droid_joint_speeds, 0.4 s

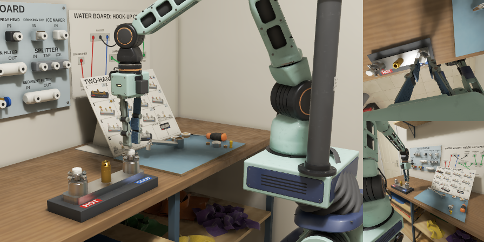R joints -61 21 -36 107 15 57 18, 416 231 146, 0 0 -100, 1 -100 0, 25. Torso joints 270. Base. Camera -403 1182 467, 55 -81 -21, -82 -57 1

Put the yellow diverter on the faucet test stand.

[0.23, -0.29, -0.11, 0.36, -0.16, -0.12, -0.30, 0.82, 0.000, 0.000, 0.000, 0.000]
